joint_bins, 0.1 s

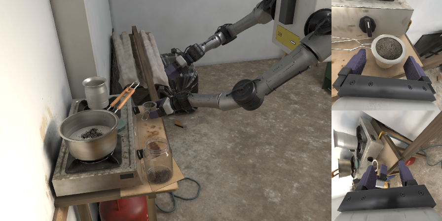R joints 33 50 -52 111 11 -51 -72, 576 -255 149, 83 12 -54, -34 -67 -66, 56. L joints 49 -1 -77 49 -22 -28 -97, 684 -90 40, 85 -35 -39, -38 -92 0, 94. Torso joints 382. Base. Camera 781 1258 823, -10 -86 -51, -99 14 -5

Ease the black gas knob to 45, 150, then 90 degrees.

128 128 128 128 128 128 128 152 129 123 130 117 122 134 133 255 128 128 128 128
